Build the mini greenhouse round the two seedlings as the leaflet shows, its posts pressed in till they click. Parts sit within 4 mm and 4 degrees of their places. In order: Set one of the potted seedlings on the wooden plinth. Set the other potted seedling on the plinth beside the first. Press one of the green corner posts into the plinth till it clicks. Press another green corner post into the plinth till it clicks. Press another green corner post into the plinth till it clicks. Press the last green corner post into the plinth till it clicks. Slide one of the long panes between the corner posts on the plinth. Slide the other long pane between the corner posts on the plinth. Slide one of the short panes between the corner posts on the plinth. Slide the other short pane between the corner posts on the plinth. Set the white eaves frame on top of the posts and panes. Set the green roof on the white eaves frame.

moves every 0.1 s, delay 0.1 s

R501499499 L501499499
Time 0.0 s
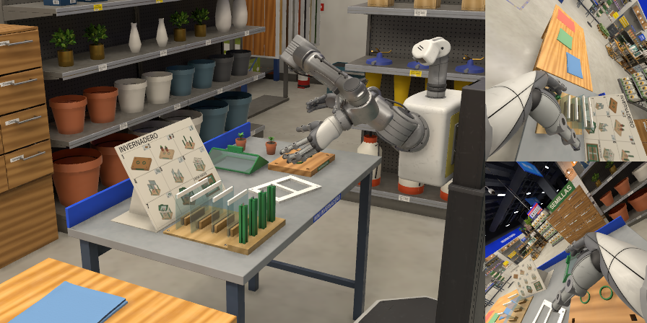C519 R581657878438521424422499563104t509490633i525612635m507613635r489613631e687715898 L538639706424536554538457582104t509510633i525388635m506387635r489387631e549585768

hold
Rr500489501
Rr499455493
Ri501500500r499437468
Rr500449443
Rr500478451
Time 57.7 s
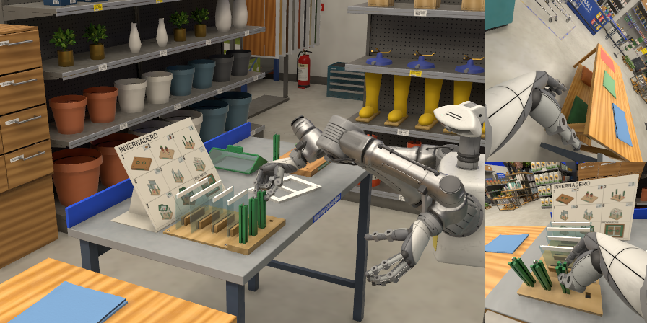C519 R516685709465577446417501555004t516536633i518565634m507547574r489544566e589675797 L578677593410536525508457590104t509510633i525388635m506387635r489387631e567622655

R503480505t504532485m500500497r500501497e500493499
R506475513t504532486m500500497r500501497e503489507
R509472523t504532486m500500497r500501497e506488515
R513475535t504532486m500501498e512492528
R517481544500499500500t504532485m500501498r500501499e515498534
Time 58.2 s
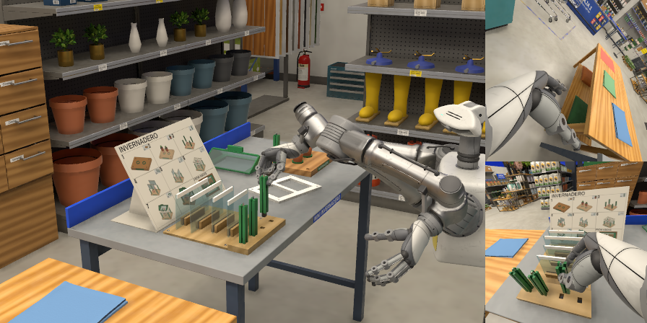C519 R519673716465577446417500555004t516536633i518565634m507547569r489546561e591670800 L578677593410536525508457590104t509510633i525388635m506387635r489387631e567622655

R519486549t504532485
R519490552t504532485m500501499
R519493553t504532485
R520494553t504532485
R520495553t504532485e529509537
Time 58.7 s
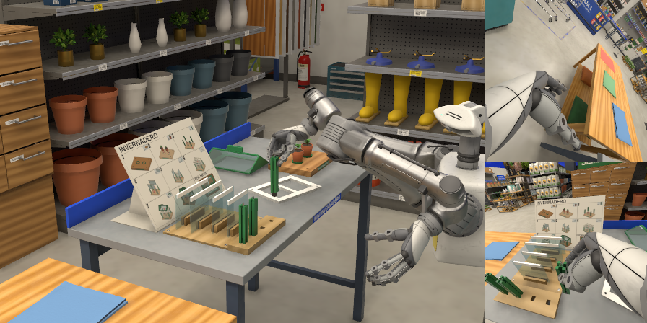C519 R529667743465576446416500555005t516536633i518565634m507549567r489546560e602670821 L578677593410536525508457590104t509510633i525388635m506387635r489387631e567622655

R520496553501499500500t504532485e531510535
R520497553t504532485e534511535
R520498553t504532485
R520499552t504532485
R520500553t504532485
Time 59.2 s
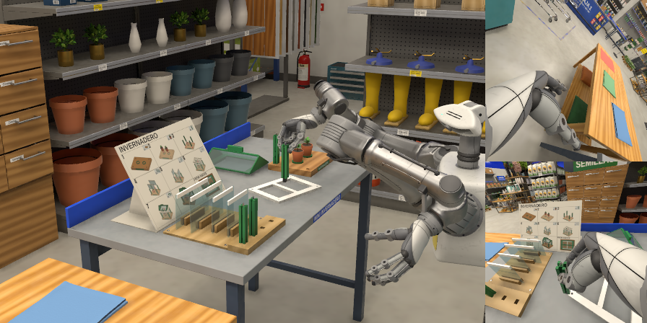C519 R539666771465577446416499554005t516536633i518565634m507549567r489546560e621674841 L578677593410536525508457590104t509510633i525388635m506387635r489387631e567622655

R520499553t504532485
R520499552t504532485
R519500551t504532485
R519501552t504532485e540511517
R519503552500499500500t504532485e538512514
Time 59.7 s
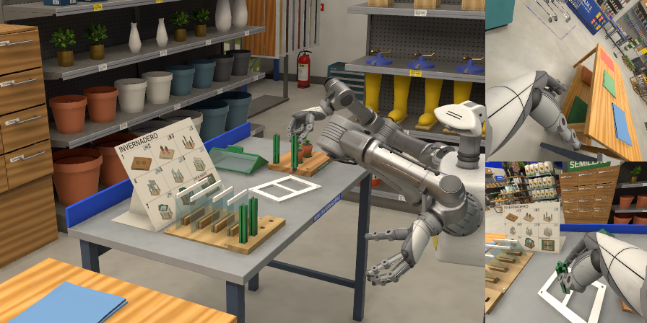C519 R550666800465577446416500554005t516536633i518565634m507549567r489546560e644678855 L578677594410536525508457590104t509510633i525388635m506387635r489387631e567622655

R519503551t504532485e537509512
R519504551500500500500t504532485e536508509
R519506551t504532485
R519510550t504532485
R518513546t504532485
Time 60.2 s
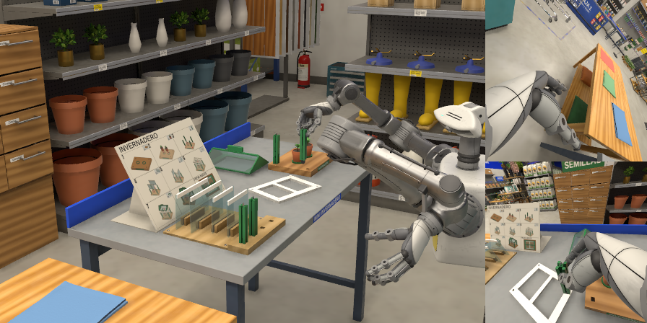C519 R560669829465576446416499553005t516536633i518565634m507549567r489546560e665682861 L578677594410536525508457590104t509510633i525388635m506387635r489387631e567623655

R514516537t504532485
R510517526t504532485
R506513515t504532485
R504508506t505532485
R502503501t505532485
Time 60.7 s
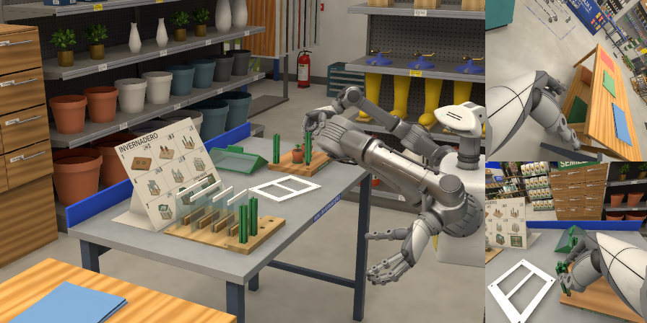C519 R566677844465576446416499553005t516536633i518565634m507549567r489546560e677687862 L578677594410536525508457590104t509510633i525388635m506387635r489387631e567623656

Rt505532485
R500500499t505532485
Rt505532485
R501499499t505532485
Rt505532485
Rt505532485
Rt505532485
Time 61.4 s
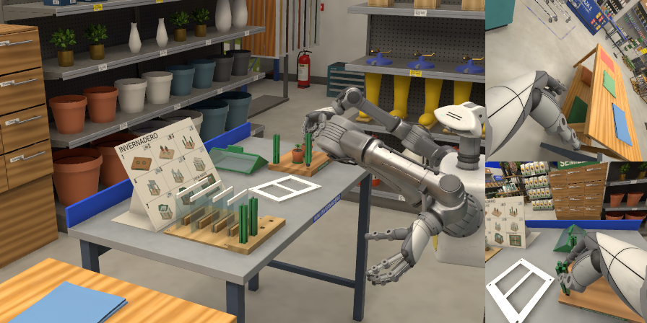C519 R566678845465577446416500554005t516536633i518565634m507549567r489546560e678687862 L578677594410536525508457590104t509510633i525388635m506387635r489387631e567623656

R500499498t505532485
R500498497t505532485
Rt505532485
Rt505532485
R501499499t505532485
Rt505532485
R501499499500500501500t505532485
R501500499500501501500t505532485
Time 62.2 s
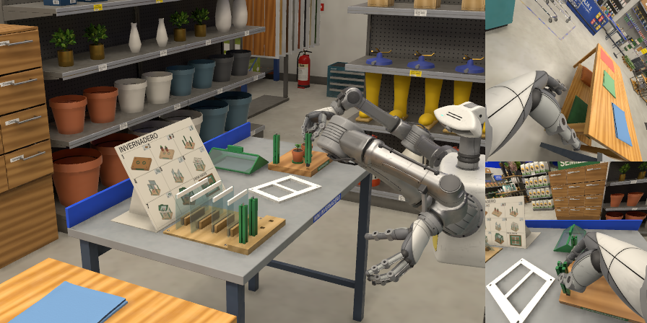C519 R566678844465577446416500554005t516536633i518565634m507549567r489546560e678687862 L578677594410536525508457590104t509510633i525388635m506387635r489387631e567623656

R501502500500502501500t505532485
R502503500499502501500t505532485
R502503500499502501500t505532485
R501503500t505532485
R501505499t505532485
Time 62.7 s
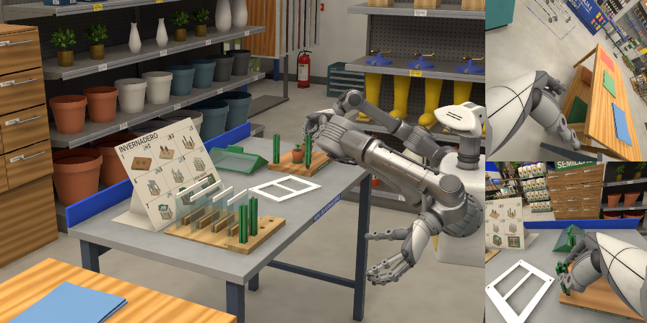C519 R566680845462575446417499556005t516536633i518565634m507549567r489546560e680688862 L578677594410536525508457590104t509510633i525388635m506387635r489387631e567623656

R501506498t505532485
R501508499t505532485
R501511499t505532485
R501512499t505532485
R501512499t505532485
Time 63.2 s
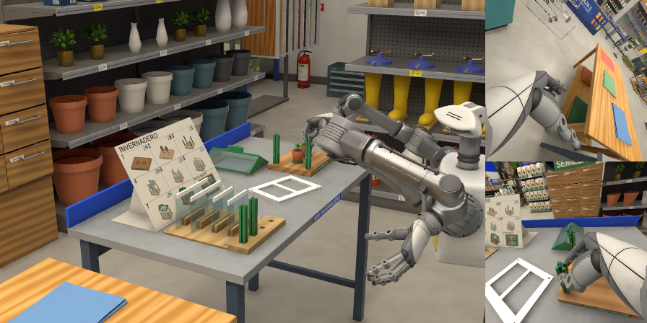C519 R566684844462575446417498556005t516536633i518565634m507549567r489546560e682691862 L578677594410536525508457590104t509510633i525388635m506387635r489387631e567623656

R500513499t505532486
R499513500t503532486
R498509500t503531486
R499504499t503531486
R500501499t503532486
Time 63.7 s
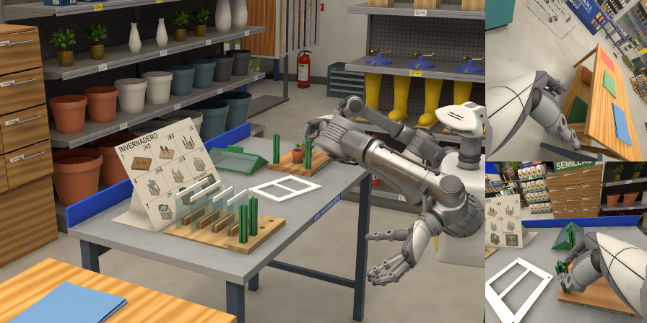C519 R566685845461575446417498556004t516537632i518566634m507549567r489546560e682691862 L578677593410536525508457590104t509510633i525388635m506387635r489387631e567623656

R500500499t503532486
Rt503532485
Rt503533485
Rt504533485
Rt504532485
Rt504532485
R501499499t503532485
Rt503533485
Rt503532485
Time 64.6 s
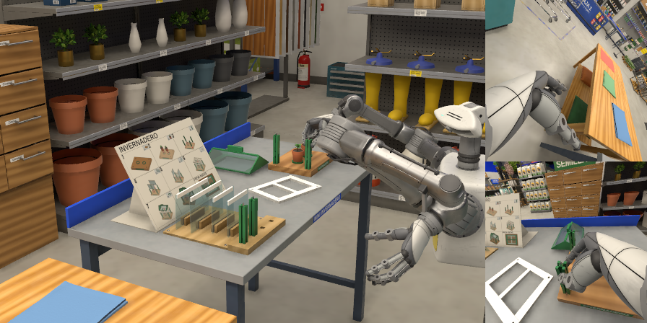C519 R566685845462575446417498556005t516536633i518565634m507549567r489546560e682691862 L578677594410536525508457590104t509510633i525388635m506387635r489387631e567623656

Rt503533485
Rt502522492i503478491
Rt500505499i500495499
Rt500499500i501500500
Ri501500500
Ri501500500
Rt500500499i500501500
R501499499t500497500i500503500
R502497501
R504492503t500497500m500500501
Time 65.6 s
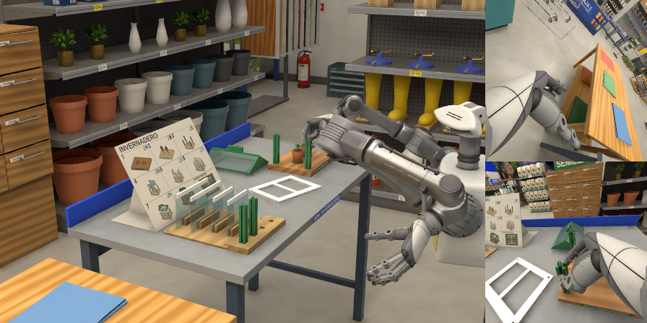C519 R566685845462575446417499556010t516533633i518569635m507549567r489546560e682691862 L578677594410536525508457590104t509510633i525388635m506387635r489387631e567623656

R505484504t499496501i499502500m500499506r500498505
R504477501t499495501i499505500r500499506
R500473490t499495501m500500506r500499506
R495473478i499504501m500500503r500499506
R489476465m500500502
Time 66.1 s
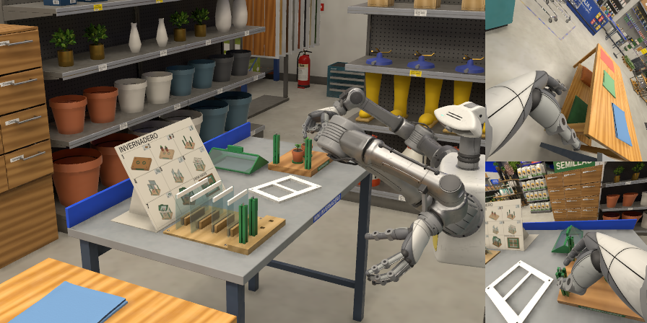C519 R567676845462575446417499556018t515527634i517575635m507548574r489545566e680686862 L578677594410536525508457590104t509510633i525388635m506387635r489387631e567623656

R485481456m500500502r500499503
R483485451m500500502
R483489449499500500500m500500502
R482492448m500500502
R482494448m500500502e457497490
